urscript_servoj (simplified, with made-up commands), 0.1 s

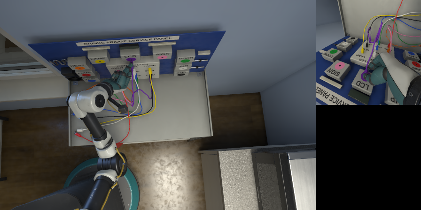R joints 29 22 105 -15 -98 -149, 517 -494 334, 69 -72 -5, -11 -3 -99, 1, tips 16 35 124, 16 56 125, 7 45 63, -10 43 56, -22 42 51. Torso joints 440. Base. Camera 185 -498 1270, 17 -5 -98, -30 -95 0
servoj([0.5144, 0.3860, 1.8317, -0.2550, -1.7112, -2.5933])
rq_move(253)
set_thumb([0.016, 0.035, 0.124])
set_index([0.016, 0.056, 0.125])
set_middle([0.007, 0.045, 0.063])
set_ring([-0.010, 0.043, 0.056])
set_little([-0.022, 0.042, 0.051])
set_torso([0.440])
set_base([0.000, 0.000, 0.0000])

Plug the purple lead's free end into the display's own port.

servoj([0.5300, 0.3832, 1.8028, -0.2540, -1.6927, -2.5965])
rq_move(255)
set_thumb([0.022, 0.070, 0.106])
set_index([0.023, 0.023, 0.106])
set_ring([-0.011, 0.043, 0.056])
set_little([-0.021, 0.041, 0.051])
set_base([0.000, 0.000, 0.0003])
